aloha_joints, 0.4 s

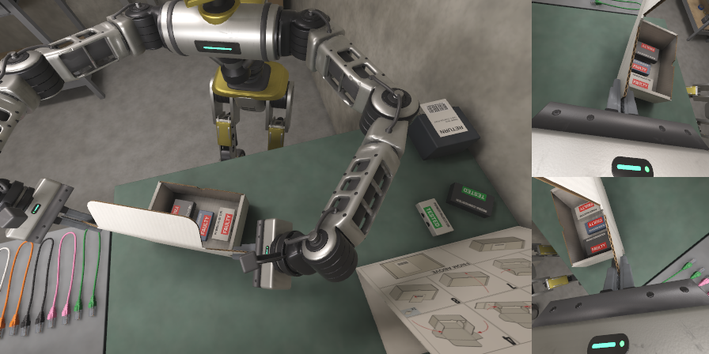R joints 102 33 -92 55 -55 85 -59, 580 -162 167, 3 54 -84, 99 -11 -4, 2. L joints 96 39 -90 61 -44 74 -65, 579 153 147, 7 -74 -67, -99 -12 3, 2. Torso joints 355. Base. Camera 612 254 641, -38 -15 -91, -19 98 -8
[1.669, 0.687, -1.577, 1.070, -0.774, 1.285, -1.129, 0.02, 1.783, 0.571, -1.608, 0.965, -0.955, 1.476, -1.036, 0.02, 0.355, 0.000, 0.000, 0.000]

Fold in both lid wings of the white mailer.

[1.792, 0.859, -1.734, 1.468, -0.910, 0.919, -0.706, 0.00, 1.880, 0.728, -1.714, 1.328, -1.034, 1.222, -0.595, 0.00, 0.354, 0.000, 0.000, 0.000]
